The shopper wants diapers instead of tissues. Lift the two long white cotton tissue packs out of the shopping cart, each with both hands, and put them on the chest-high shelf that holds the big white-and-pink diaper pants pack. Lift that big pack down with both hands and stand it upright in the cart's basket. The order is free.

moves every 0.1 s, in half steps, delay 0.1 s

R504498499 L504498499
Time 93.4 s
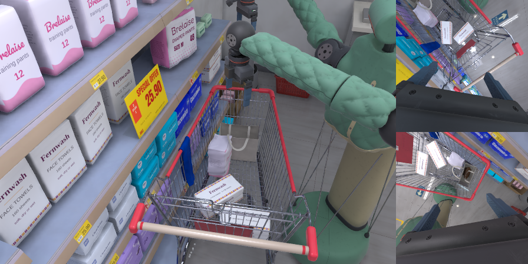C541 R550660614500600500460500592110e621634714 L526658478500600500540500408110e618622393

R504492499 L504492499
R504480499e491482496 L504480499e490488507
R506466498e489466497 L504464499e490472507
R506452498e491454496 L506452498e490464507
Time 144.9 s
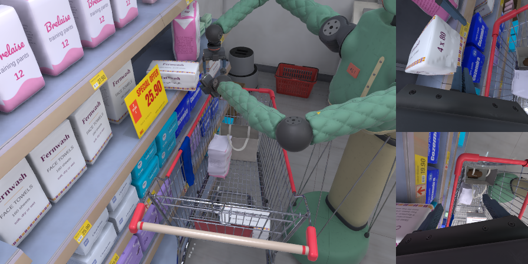C541 R513724630496600500599504513093e604643717 L496725600455550574555581478004e572675446

R473492476499496513500 L481496522499504513500
R461494480498494507500 L460496505499498513500
R453496480497488505500 L441496489500494515500
R450498477495484504500 L431498477500490516500
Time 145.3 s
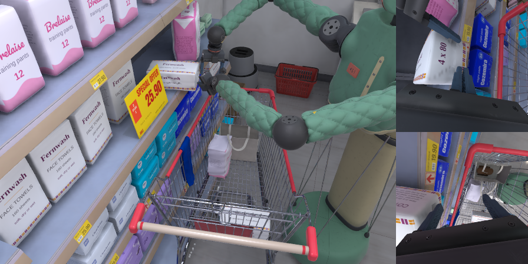C541 R506723625487599498597513518093e599649716 L489725604451545574544587477004e572679451

R450498470495484504500 L427496475501488520500
R452500468495482504500 L424496473502486520500
R450498470495482504500 L424496473500486521500
R451496482497482503500 L431496482495486520500
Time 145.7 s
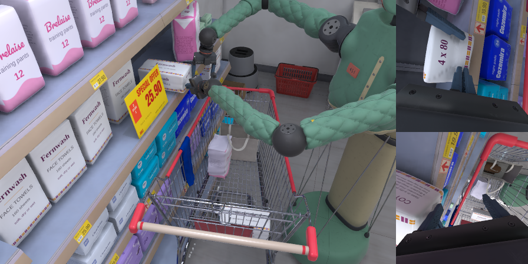C541 R494724619485599493594516530093e591659712 L472725599439537570534592481004e573691454

R455494494500480500500 L438496494492486517500
R460492511507480496500 L449496510487486512500
R462490527512480492500 L456496522480486510500
R462490534514480492500 L458494528477486506500
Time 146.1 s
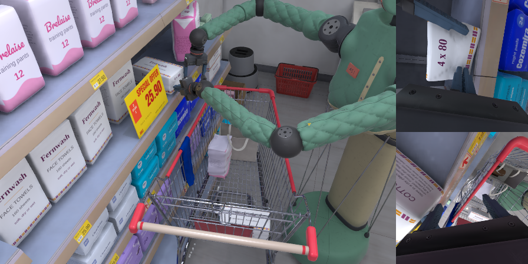C541 R484724619489599493589513544093e584666708 L459725599429535561525594476004e572694464

R462488534514478492500 L460494528477486506500
R467490522509478493500 L480494518479490506500
R472488504503478495495 L505494505482494503500
R481486483497478497500 L539492485485500500500
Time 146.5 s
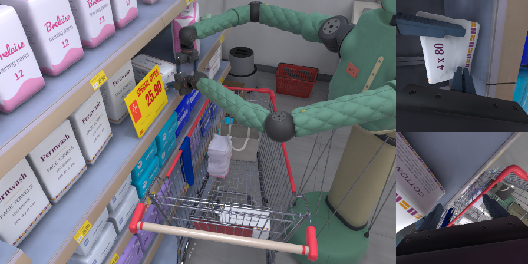C541 R475722625495600499581504559093e577672703 L451725604422541548524589462003e570687474

R487486462490478501492 L573492471489508499500
R487486454486478502500 L589492461493510498500
R487488454486480502500 L591494460495510497500
R483494461490488507500 L591492462495508497500
